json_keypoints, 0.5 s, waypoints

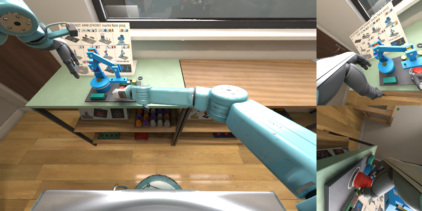R 588 203 854, 84 24 -49, -26 96 1, 20, tips 15 20 125, 15 66 125, 7 45 62. L 530 322 1032, 0 0 -100, -87 -50 0, 75, tips 15 -2 124, 24 -92 126, 6 -91 126. Base. Camera 175 0 1273, 59 0 -80, 1 -100 0
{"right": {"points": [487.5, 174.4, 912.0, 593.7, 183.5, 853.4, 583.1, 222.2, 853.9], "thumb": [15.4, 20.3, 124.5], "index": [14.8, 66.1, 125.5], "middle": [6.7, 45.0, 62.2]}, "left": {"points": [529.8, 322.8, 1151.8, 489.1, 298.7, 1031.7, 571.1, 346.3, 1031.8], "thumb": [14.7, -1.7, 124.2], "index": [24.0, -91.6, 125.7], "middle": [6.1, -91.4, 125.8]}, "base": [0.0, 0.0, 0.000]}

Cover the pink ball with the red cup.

{"right": {"points": [487.5, 174.5, 907.1, 591.7, 190.9, 848.5, 585.1, 214.8, 848.8], "thumb": [14.4, 28.3, 122.5], "index": [16.6, 58.4, 124.2], "middle": [6.8, 45.0, 62.1]}, "left": {"points": [529.9, 322.9, 1151.7, 489.2, 298.8, 1031.7, 571.2, 346.3, 1031.8], "thumb": [14.8, -2.2, 124.2], "index": [24.0, -91.8, 125.7], "middle": [6.1, -91.2, 125.8]}, "base": [0.1, 0.1, 0.000]}
